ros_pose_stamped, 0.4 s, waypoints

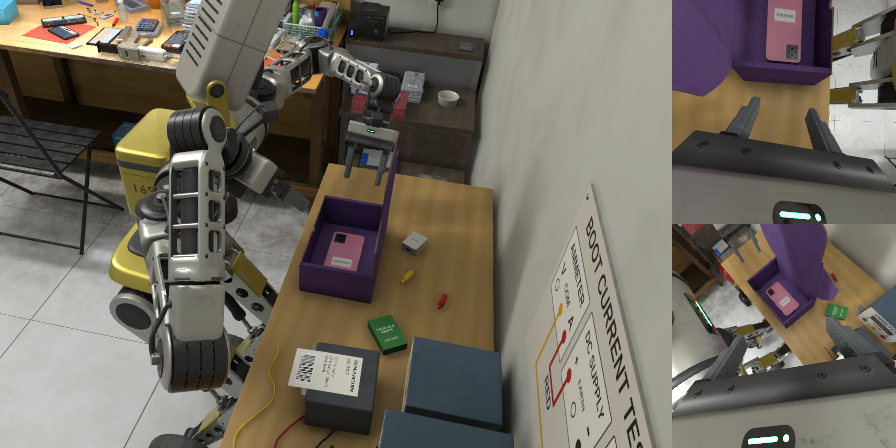R 222 -170 318, 31 56 -77, 88 -47 1, 110. L 313 211 99, -7 -53 -85, -99 13 -1, 64. Base. Camera 458 -879 878, -14 75 -65, 97 22 5
right_pose: {position: {x: 0.2220, y: -0.1697, z: 0.3184}, orientation: {x: -0.804, y: -0.488, z: -0.293, w: 0.169}}
right_gripper: {position: 0.1100}
left_pose: {position: {x: 0.3132, y: 0.2106, z: 0.0987}, orientation: {x: 0.631, y: -0.724, z: 0.185, w: 0.207}}
left_gripper: {position: 0.0641}
base: {forward: 0.0000, left: 0.0000, turn_left: 0.000}

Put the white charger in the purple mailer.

right_pose: {position: {x: 0.2223, y: -0.1697, z: 0.3182}, orientation: {x: -0.804, y: -0.489, z: -0.293, w: 0.169}}
left_pose: {position: {x: 0.3947, y: 0.2162, z: 0.0819}, orientation: {x: 0.578, y: -0.772, z: 0.162, w: 0.211}}
